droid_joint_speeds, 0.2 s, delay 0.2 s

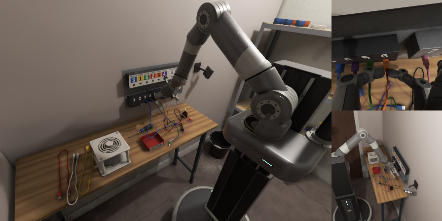R joints 81 48 -14 108 -35 -17 147, 44 -675 986, 2 -60 -80, -99 10 -10, 5, tips 0 -17 157, 30 126 155, 0 12 159, -30 126 155. Torso joints 919. Base. Camera 658 162 1562, -52 -66 -55, -81 58 7

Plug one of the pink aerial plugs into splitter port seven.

[-0.03, -0.04, -0.04, 0.08, 0.05, -0.05, -0.02, 1.00, 0.000, 0.000, 0.000, 0.000, 0.000, 0.000, 0.000, 0.000, 0.000, 0.000, 0.000, 0.000, 0.000, 0.000, 0.000, 0.00]
